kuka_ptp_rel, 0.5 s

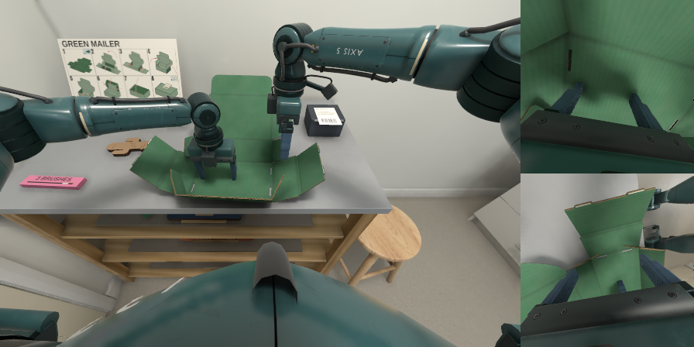R joints 104 12 -103 71 -69 88 -34, 512 -35 131, -8 1 -100, -100 0 8, 110. L joints 91 34 -102 93 90 -78 59, 486 149 15, 0 0 -100, 1 -100 0, 84. Torso joints 308. Base. Head 3 47. Camera 106 4 436, 68 4 -73, 5 -100 0

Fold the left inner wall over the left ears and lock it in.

R: PTP_REL {A1 -2.58, A2 0.28, A3 -1.18, A4 1.87, A5 -1.94, A6 -3.08, A7 1.23}
L: PTP_REL {A1 1.39, A2 0.38, A3 0.89, A4 0.74, A5 1.04, A6 -1.61, A7 0.13}
L: GRIP(84.3)
